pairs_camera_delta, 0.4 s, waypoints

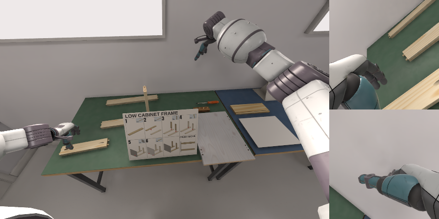R 303 -358 821, 37 64 68, -5 -71 70, 58, tips 98 79 125, 35 151 144, 8 163 146. L -541 178 696, -16 71 69, 22 71 -67, 74, tips 21 -11 153, 33 -105 155, 9 -105 155. Base. Head 2 46. Camera 1538, 0 -70 -72

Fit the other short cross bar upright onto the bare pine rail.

R: position x=+0 y=+0 z=+0 rotation rx=+0.4 ry=+0.4 rz=+0.3 grip=+61 thumb thumb_x=-70 thumb_y=-93 thumb_z=+27 index index_x=-2 index_y=-20 index_z=+10 middle middle_x=+1 middle_y=-33 middle_z=+9 | L: position x=+0 y=+0 z=+1 grip=-1 thumb thumb_x=+0 thumb_y=+1 thumb_z=+0 index index_x=+1 index_y=+0 index_z=+0 middle middle_x=+0 middle_y=+1 middle_z=-1 | base forward=+0 left=+0 turn_left=+0.0
